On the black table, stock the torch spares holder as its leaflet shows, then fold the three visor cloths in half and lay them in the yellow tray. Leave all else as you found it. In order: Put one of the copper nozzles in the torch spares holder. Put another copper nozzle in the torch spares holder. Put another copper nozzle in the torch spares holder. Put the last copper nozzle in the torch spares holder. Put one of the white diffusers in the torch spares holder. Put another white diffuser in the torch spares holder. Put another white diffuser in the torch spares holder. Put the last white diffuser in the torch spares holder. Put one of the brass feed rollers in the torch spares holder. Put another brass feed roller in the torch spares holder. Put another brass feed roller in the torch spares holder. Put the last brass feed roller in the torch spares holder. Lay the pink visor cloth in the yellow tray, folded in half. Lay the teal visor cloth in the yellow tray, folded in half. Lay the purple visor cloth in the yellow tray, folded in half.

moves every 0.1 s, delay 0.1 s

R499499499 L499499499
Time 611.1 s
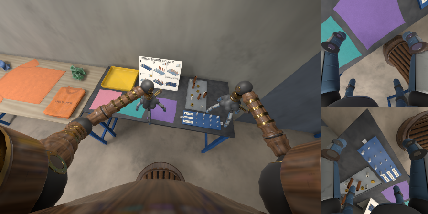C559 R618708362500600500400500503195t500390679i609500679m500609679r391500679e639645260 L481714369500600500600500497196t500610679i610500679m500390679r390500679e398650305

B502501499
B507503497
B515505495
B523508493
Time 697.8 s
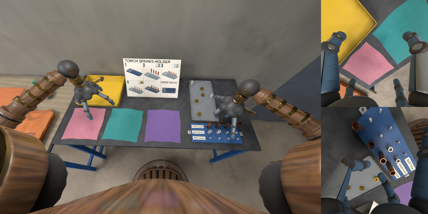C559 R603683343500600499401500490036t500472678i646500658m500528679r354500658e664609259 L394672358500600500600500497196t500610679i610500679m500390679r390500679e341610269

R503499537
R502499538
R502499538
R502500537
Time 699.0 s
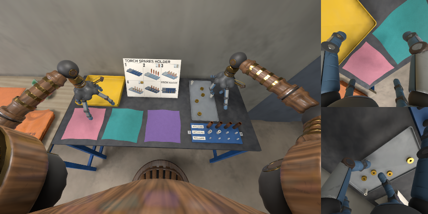C559 R605684392500600499401500490036t500472678i646500658m500528679r354500658e650605298 L394672358500600500600500497196t500610679i610500679m500390679r390500679e341610268

R502523516
R502526509
R501526503e491509505
R501525500
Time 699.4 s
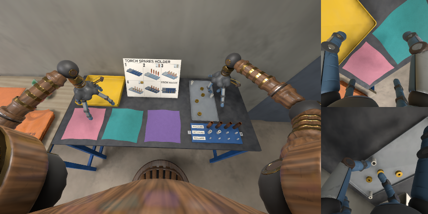C559 R606695400500600499401500490036t500472678i646500658m500528679r354500658e644609304 L395672358500600500600500497196t500610679i610500679m500390679r390500679e341610268

R501523499
R500521499
R500512499
hold
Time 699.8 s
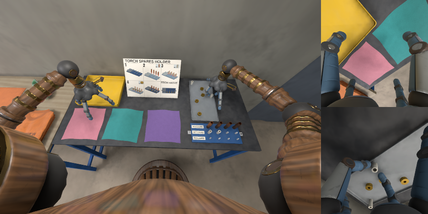C559 R606705401500600500401500490036t500472678i646500658m500528679r354500658e642613305 L394673358500600500600500497196t500610679i610500679m500390679r390500679e341610268

hold
hold
hold
Rt500502500m500498500
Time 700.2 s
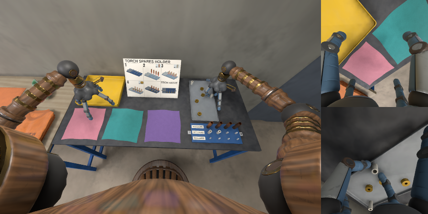C559 R606706401500600500401500490036t500472678i646500658m500528679r354500658e641614304 L394673358500600500600500497196t500610679i610500679m500390679r390500679e341610268

Rt500504500m500495500
hold
Rt500504500m500495500
Rt500504500m500495500
Rt500504500m500495500
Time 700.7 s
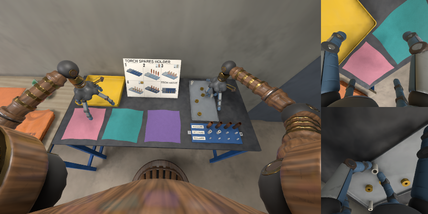C559 R606706401500600500401500490028t500476678i646500658m500523679r354500658e641614304 L394673358500600500600500497196t500610679i610500679m500390679r390500679e341610268

Rt500504500m500495500
Rt500504500m500495500
Rt500504501m500495500
Rt500504500m500494499
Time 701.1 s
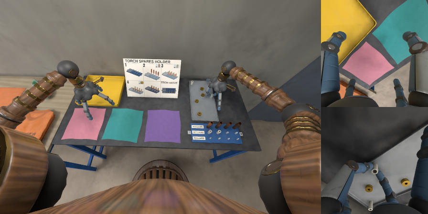C559 R606706401500600500401500490016t500482679i646500658m500518679r354500658e641614304 L394673358500600500600500497196t500610679i610500679m500390679r390500679e341610268

Rt500502498m500495497
Rt500506495i496500503m500488493r504500503
Rt500511493i492500506m500483489r508500507
Rt500512493i492500506r508500506
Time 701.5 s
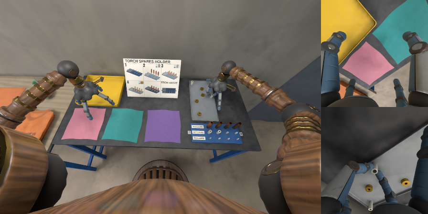C559 R606706401500600500401500490014t500482679i645500658m500516679r355500659e641614304 L395673358500600500600500497196t500610679i610500679m500390679r390500679e341610268

Ri492500506r508500506
Ri492500506r508500506
Ri492500505m499484491r508500505
Ri492500505r508500505
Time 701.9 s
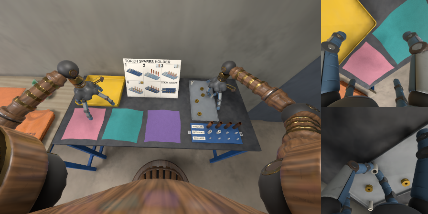C559 R606706401500600500401500490012t500483678i635500666m501515678r365500666e641614304 L394673358500600500600500497196t500610679i610500679m500390679r390500679e341610268

Ri492500505r508500505
R500498499i492500505r508500505
R500490499i491500505r509500505
R500481499i491500504r506500503
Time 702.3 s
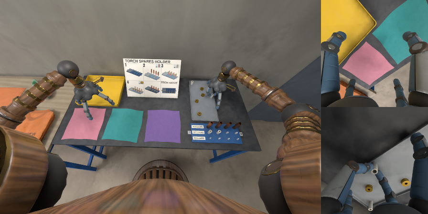C559 R606706401500600500401500490012t500483678i625500672m500515678r375500673e641614304 L394673358500600500600500497196t500610679i610500679m500390679r390500679e341610268

R500476499
R500474499i496500502r503500501e505487504
R501472499e505485504
R501471498r503500501e505486503
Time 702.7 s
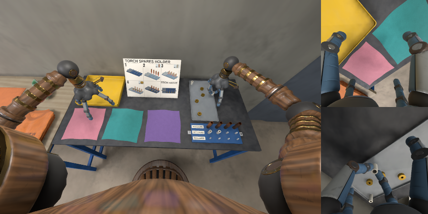C559 R606696401500600500401501490012t500483678i617500676m500515678r381500676e644609304 L394672358500600500600500497196t500610679i610500679m500390679r390500679e341610268

R501470495
R501471491
R502473483
R503479474
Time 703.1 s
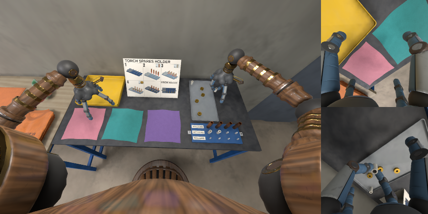C559 R606682398501600501401501490012t500483678i616500677m500515678r384500677e649603301 L395672358500600500600500497196t500610679i610500679m500390679r390500679e341610268

R504488468e514497479
R505495465e514500476
R505498463e513504473
R505499462e512504472
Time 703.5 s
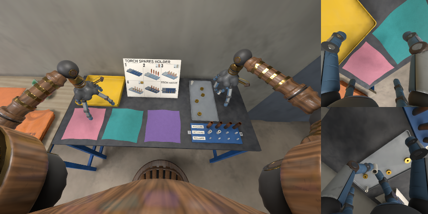C559 R608677384501600501401501490012t500483678i616500677m500515678r384500677e657603289 L394672358500600500600500497196t500610679i610500679m500390679r390500679e341610268

R505500462e512503471
R505501461e511503471
R505500461
R505500461
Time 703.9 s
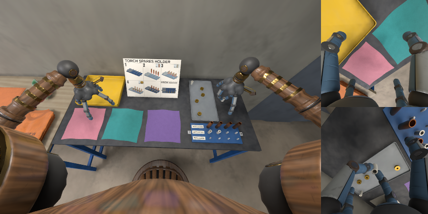C559 R610677370501600501401501490012t500483678i616500677m500515678r384500677e661604278 L394672358500600500600500497196t500610679i610500679m500390679r390500679e341610268

R505500461
R505500461
R505499462
R505500462
